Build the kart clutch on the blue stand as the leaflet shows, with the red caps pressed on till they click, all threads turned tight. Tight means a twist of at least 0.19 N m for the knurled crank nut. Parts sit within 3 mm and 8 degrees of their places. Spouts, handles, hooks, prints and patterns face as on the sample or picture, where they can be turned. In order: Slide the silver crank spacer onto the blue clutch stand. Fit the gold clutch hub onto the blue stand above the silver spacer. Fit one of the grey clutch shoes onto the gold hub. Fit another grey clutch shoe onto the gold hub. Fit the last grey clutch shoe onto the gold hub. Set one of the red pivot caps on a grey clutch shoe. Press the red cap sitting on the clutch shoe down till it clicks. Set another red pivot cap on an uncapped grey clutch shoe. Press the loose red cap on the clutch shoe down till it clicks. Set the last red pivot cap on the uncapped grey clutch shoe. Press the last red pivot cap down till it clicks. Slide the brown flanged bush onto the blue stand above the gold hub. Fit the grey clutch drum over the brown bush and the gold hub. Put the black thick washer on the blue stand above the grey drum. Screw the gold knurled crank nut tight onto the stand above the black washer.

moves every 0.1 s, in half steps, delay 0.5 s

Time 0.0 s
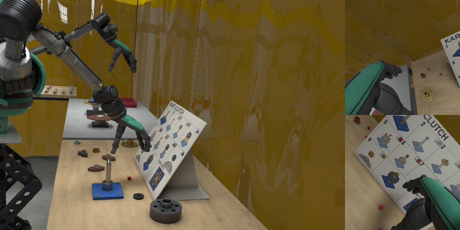C511 R467589522499600500582501558096t515488623i521606624m504606625r487607622l472604602e399488463 L443526612501600500418501443096t515512623i521394624m504394625r487393622l472396602e359504649

hold
R500498500
R501494503
R501488507e495512487
R503480512503502499500e491524476
R503472517504502500500e489530471
R502466521504500500500e488536468
R497458527505498502500e489544466
R491452533505494502500e491550465
R485444539507490503500e497556468
R477436542506484505500e502562470
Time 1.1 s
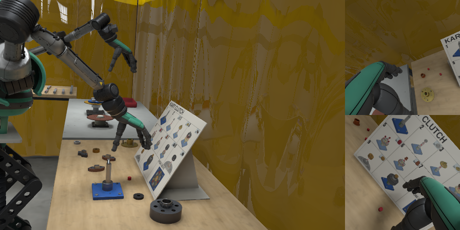C511 R467586524500600501582500557096t515488623i521606624m504606625r487607622l472604602e397492459 L443526612501600500418501443096t515512623i521394624m504394625r487393622l472396602e359504649

R467432544506478505500e508564477
R461428544505474504500e515562482
R453424540503470503500e522560490
R447424535502466501500e526554496
R441428528498464499500e530546502
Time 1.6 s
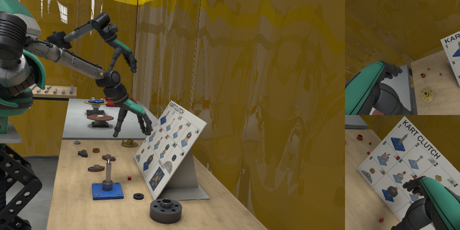C511 R465573533497600506579498561096t515488623i521606624m504606625r487607622l472604602e396506450 L443526612501600500418501443096t515512623i521394624m504394625r487393622l472396602e359504649

R440432521497464497500e530536507
R443440514495464496500e531530510
R448446507496466494500e529522513
R455456502496472494500e527518514
R465466500495478496500
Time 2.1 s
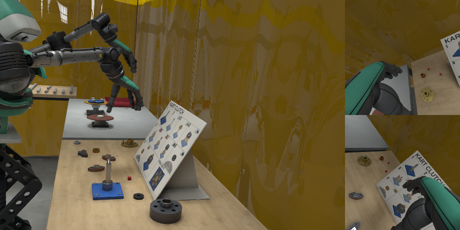C511 R452553543494600508559498580096t515488623i521606624m504606625r487607622l472604602e401521448 L443526612501600500418501443096t515512623i521394624m504394625r487393622l472396602e359504649

R475478497495484496500
R486488498496490498500
R494494499
hold
hold
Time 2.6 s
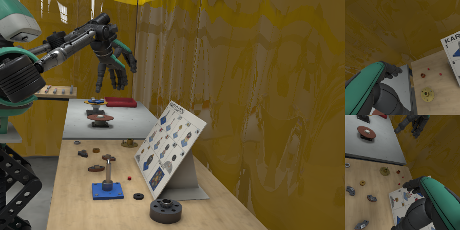C511 R439539545498600502533499595096t515488623i521606624m504606625r487607622l472604602e408527450 L443526612501600500418501443096t515512623i521394624m504394625r487393622l472396602e359504649

hold
B500499497
B501495488
B502490474
B502484460
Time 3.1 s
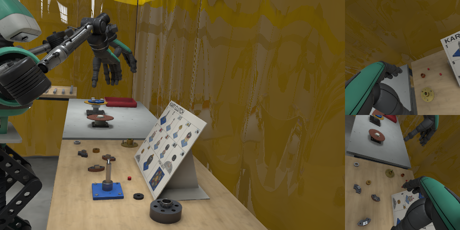C511 R436536545500600500527500596096t515488623i521606624m504606625r487607622l472604602e409527451 L443526612501600500418501443096t515512623i521394624m504394625r487393622l472396602e359504649

B502479447
B503475438
B503473431
L498498499 B502472427
B502472427
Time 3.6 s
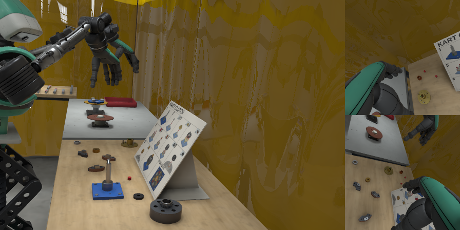C511 R437536536500600499534501594096t515488623i521606624m504606625r487607622l472604602e404527443 L450526602501600500414501450096t515512623i521394624m504394625r487393622l472396602e368504644

R496498500501500498500 B503473430
B503475435
R499500502 B502478444
B502483455
R498498504 B502488468
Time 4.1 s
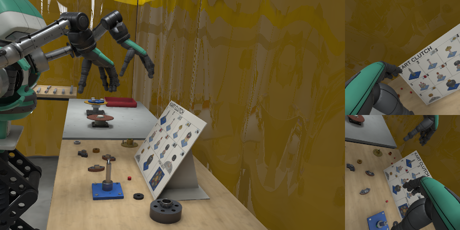C511 R438536497499600500557500583096t515488623i521606624m504606625r487607622l472604602e382527417 L467526558501600500404500473096t515512623i521394624m504394625r487393622l472396602e399504621

B501494483
hold
hold
hold
hold
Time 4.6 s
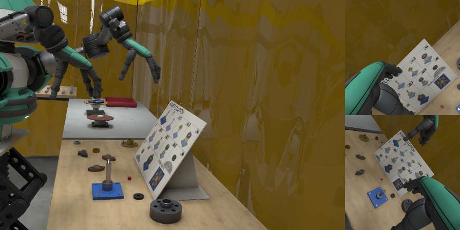C511 R432536469500600501571499570096t515488623i521606624m504606625r487607622l472604602e361527401 L471526523501600500400501492096t515512623i521394624m504394625r487393622l472396602e417504598

hold
hold
Lr500502500
Li501500500m501500500r500520501l501508504
Li502500500r501552487l503537506
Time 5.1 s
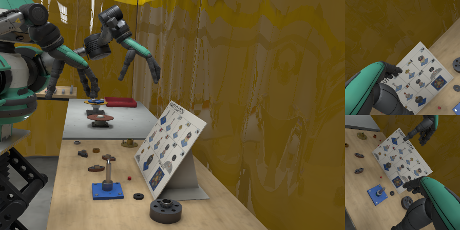C511 R431536469500600500572500570096t515488623i521606624m504606625r487607622l472604602e360527401 L471526523501600500400501493096t515512623i521394624m504394625r487393622l472396602e418504598

Li502500500m502500500r502562457l507561486
Lr502541447l506553460
Ll505526456
Lr501501488l501503474
Lr500500498l500500492
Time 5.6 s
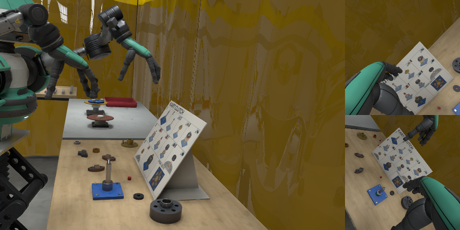C511 R431536468500600500572500570096t515488623i521606624m504606625r487607622l472604602e360527401 L471526522501600500400501493096t515512623i522395624m505394625r488419621l473409608e418504597

L498500504t500498501i501506501m500503500r500500497l500500495
L494508513500504500500t500492501i501511501m500508500l500500496
L488516526500508500500t500489501i500514501m500512500
L478528543500514500500t500488501i500512500m500512500
L471538559500522500500t500488500i500511500m500512500
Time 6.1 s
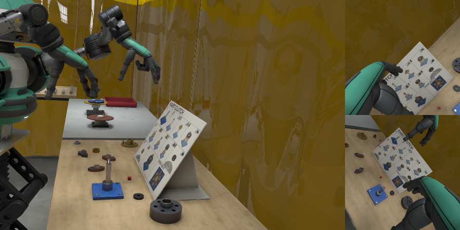C511 R431536468500600500572500570096t515488623i521606624m504606625r487607622l472604602e360527401 L471526522501600500400501493096t515512623i523394624m506394625r490460570l479461564e418504597

L467546573500528500500t500488500i500511500m500512500
L464550580500530500500t500488500i500512500m500512500
L460554583499532502500t500488500i500506500m500512500e449546604
L460554583501532503500t500490500i500505500m500505500
L459554580502532501500t500498500i500503500m500505500
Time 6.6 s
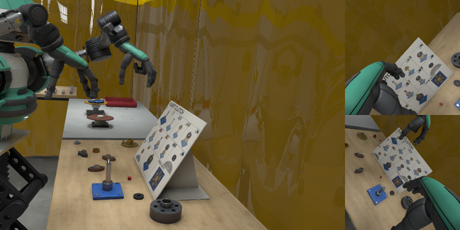C511 R432536468500600500572500570096t515488623i521606624m504606625r487607622l472604602e360527401 L467532531501600500400501504071t515498625i524413626m506409625r490460566l479461560e416509610

L459554580500534500500t500497500
L456556579499534502500t500495499i500504499m500504499r500500499l500500499
L454554578501532503500t500499500i500501500m500501500l501500500
L451554574502532501500t499500500i500499500l501500500
L449554574500532500500t500501500
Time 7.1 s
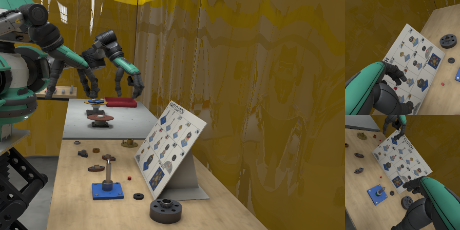C511 R432536468500600500572500570096t515488623i521606624m504606625r487607622l472604602e360527401 L457546553502600500406502533043t515482625i524425626m506423625r490460566l479461560e402522637

L446556572499532502500i500499500
L442556570501532503500
L441556568502532501500
L438556564502534501500
L436554563499534502500
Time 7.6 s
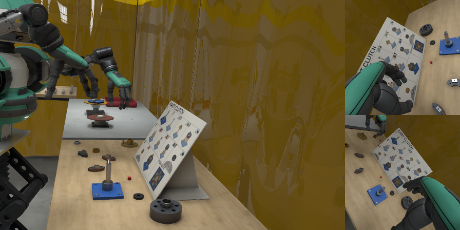C511 R432536468500600500572500570096t515488623i521606624m504606625r487607622l472604602e360527401 L444561574502600500420502560039t515480624i524426625m506426625r490460566l479461560e374532654

L433554560499534502500e412494491
L432554557502532501500
L431554556502532501500
L429556556502534501500
L429556556500534500500
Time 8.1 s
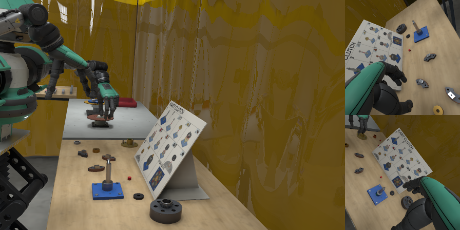C511 R431536468500600500572500570096t515488623i521606624m504606625r487607622l472604602e360527401 L428577592501600500441501581039t515480624i524426625m506426625r490460566l479461560e344531657

L432556553500534500500
L437554548502532501500
L446548542502526501500
L457542533499522502500e485502493
L470534524499516502500
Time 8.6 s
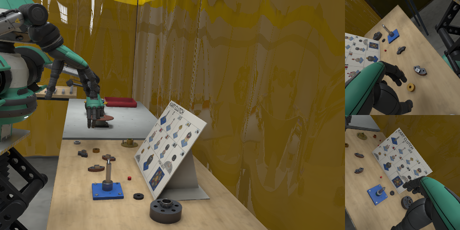C511 R431536468500600500572500570096t515488623i521606624m504606625r487607622l472604602e360527401 L409592607502600500468500595039t515480624i524426625m506426625r490460566l479461560e324529652

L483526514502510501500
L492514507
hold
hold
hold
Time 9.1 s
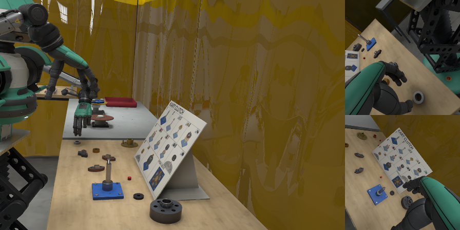C511 R431536468500600500572500570096t515488623i521606624m504606625r487607622l472604602e360527401 L395605617501600500490500600039t515480624i524426625m506426625r490460566l479461560e319528649

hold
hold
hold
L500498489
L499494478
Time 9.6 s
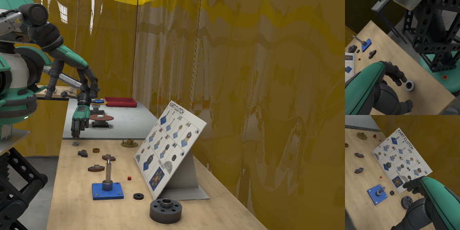C511 R431536468500600500572500570096t515488623i521606624m504606625r487607622l472604602e360527401 L394607618501600501492499600039t515480624i524426625m506426625r490460566l479461560e319528649

L499492464
L497490453
L497494448498500499500
L498500455
L500508471
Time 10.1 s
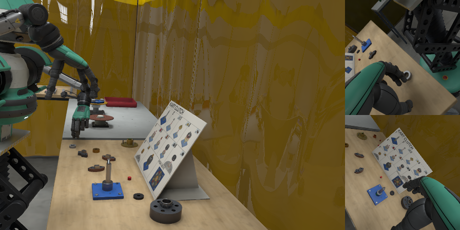C511 R431536468500600500572500570096t515488623i521606624m504606625r487607622l472604602e360527401 L394606616501600501492499600039t515480624i524426625m506426625r490460566l479461560e319528649

L499514487
L500510496
hold
hold
L500510496
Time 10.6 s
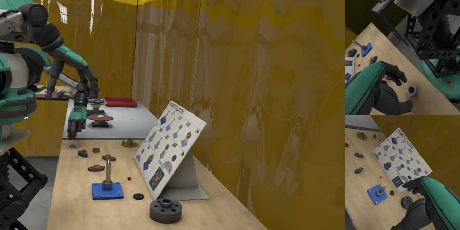C511 R431536468500600500572500570096t515488623i521606624m504606625r487607622l472604602e360527401 L394606604502600500492500600039t515480624i524426625m506426625r490460566l479461560e321527650

L499520493
L500528496
L501530498500498500500
L500524500
L498516499t500498500i500503500m500503500
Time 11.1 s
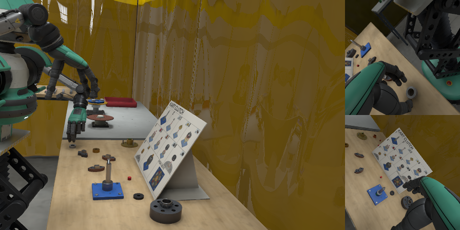C511 R431536468500600500572500570096t515488623i521606624m504606625r487607622l472604602e360527401 L394608603502600500492500600039t515480624i524426625m506426625r490460566l479461560e322527651

L498508499t500496500i500505500m500505500
L500502500t500496500i500505500m500505500
Lt500496500i500505500m500505500
Lt500497500i500505500m500505500
L500500500t500497500i500505500m500505500
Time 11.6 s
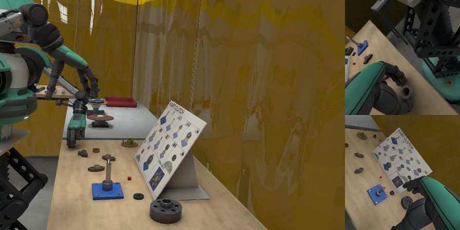C511 R431536468500600500572500570096t515488623i521606624m504606625r487607622l472604602e360527401 L394615603501600500491500600038t515480624i524426625m506427625r490460566l479461560e325528652

Lt500496500i500505500m500505500
Lt500499500i500501500m500501500
Lt500494499i499502499m500502499l500500499
L500498500t501489497i499504498m500504498r500500497l500500497
L505488494t501487496i499506498m500505497
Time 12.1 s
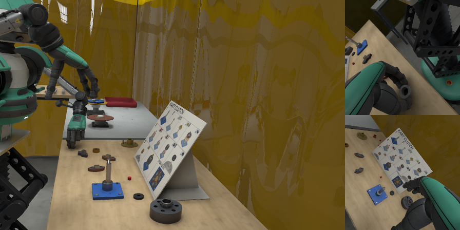C511 R431536468500600500572500570096t515488623i521606624m504606625r487607622l472604602e360527401 L394615603501600500491500600026t515475624i524434626m506434626r490460566l479461560e326528652

L511476481t501488497r500500497l501500497
L523466460t500488497i499507498m500507497r500500497l501499497
L533462440m500507498
L543462425r500500497l500500498
L549464415r500499497l500500498
L551466411
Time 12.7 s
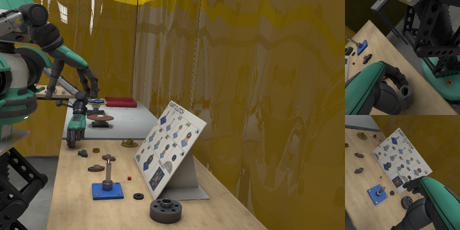C511 R431536468500600500572500570096t515488623i521606624m504606625r487607622l472604602e360527401 L395614602501600500491500600023t516473624i524435625m506435625r490460563l479461557e326528653

L552468409
L552470409m500506498r500499498l500499498
L552470409e623518485
L552472409e624508473
L552472409i499507499r499499499l500499499
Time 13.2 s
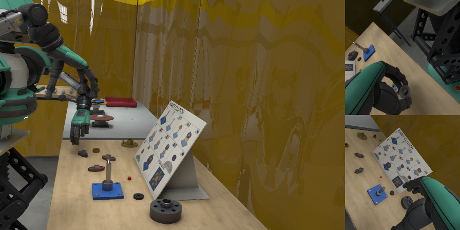C511 R431536468500600500572500570096t515488623i521606624m504606625r487607622l472604602e360527401 L405604583501600500492500600023t515474624i524435625m506436625r490460559l479460553e346534657

L552472409
L554472410
L554474410
L552472409e589492428
L552474409e580490424
